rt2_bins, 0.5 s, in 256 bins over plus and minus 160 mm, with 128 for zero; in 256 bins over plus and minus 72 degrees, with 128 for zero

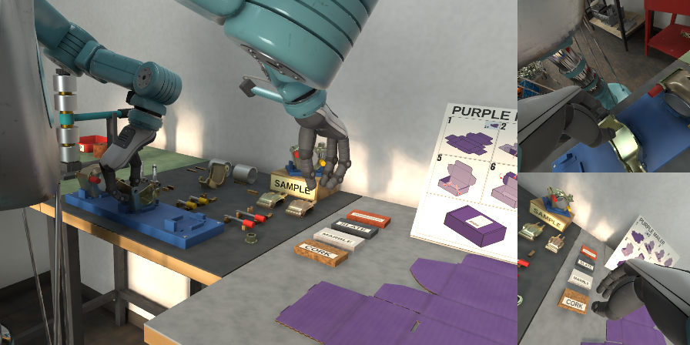R 518 -179 145, 0 1 -100, 100 0 0, 17, tips 15 31 124, 21 63 125, 4 63 125. L 300 134 66, 23 25 -94, 90 31 30, 8, tips 15 -32 124, 23 -55 126, 6 -55 125. Base. Camera 30 -683 335, 57 78 -25, 82 -57 6

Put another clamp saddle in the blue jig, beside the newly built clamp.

0 128 128 128 128 128 128 209 128 128 128 128 128 128 128 128 128 127 131 125 117 125 128 255 128 128 128 128 128 128 128 128 128 128 128 128
